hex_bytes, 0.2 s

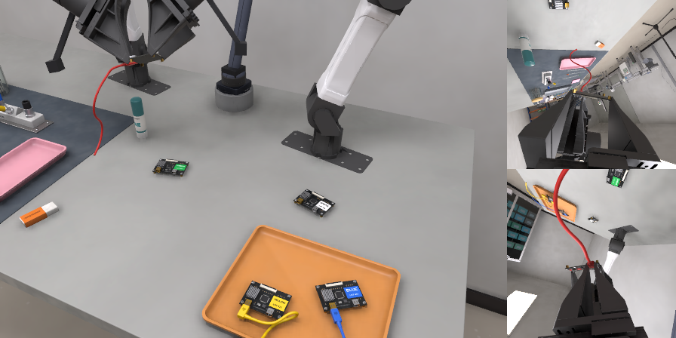R -231 301 725, 84 44 -32, 5 51 86, 10. L -164 282 709, -76 58 -29, -5 -50 -87, 64. Camera 531, 0 61 80, 100 0 0

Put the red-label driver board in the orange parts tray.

7FE8008007F182C80BFFF800800800800800800487
